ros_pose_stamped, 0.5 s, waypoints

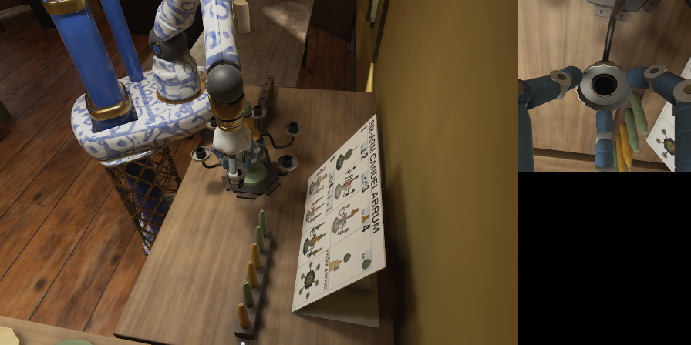R 92 -438 940, 0 5 -100, 58 -81 -3, 46, tips 0 -32 146, 26 16 146, -27 15 146. Base. Camera -67 -1019 1551, 24 64 -72, 91 -40 -5
pose: {position: {x: 0.0924, y: -0.4380, z: 0.9402}, orientation: {x: -0.951, y: -0.307, z: -0.009, w: 0.021}}
gripper: {position: 0.0465}
thumb: {thumb_x: 0.0000, thumb_y: -0.0315, thumb_z: 0.1460}
index: {index_x: 0.0264, index_y: 0.0158, index_z: 0.1456}
middle: {middle_x: -0.0273, middle_y: 0.0154, middle_z: 0.1456}
base: {forward: 0.0000, left: 0.0000, turn_left: 0.000}

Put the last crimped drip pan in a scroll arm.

pose: {position: {x: 0.0923, y: -0.4381, z: 0.9305}, orientation: {x: -0.951, y: -0.307, z: -0.010, w: 0.021}}
gripper: {position: 0.0318}
thumb: {thumb_x: 0.0000, thumb_y: -0.0221, thumb_z: 0.1432}
index: {index_x: 0.0139, index_y: 0.0093, index_z: 0.1415}
middle: {middle_x: -0.0147, middle_y: 0.0088, middle_z: 0.1414}
base: {forward: 0.0006, left: 0.0000, turn_left: 0.000}
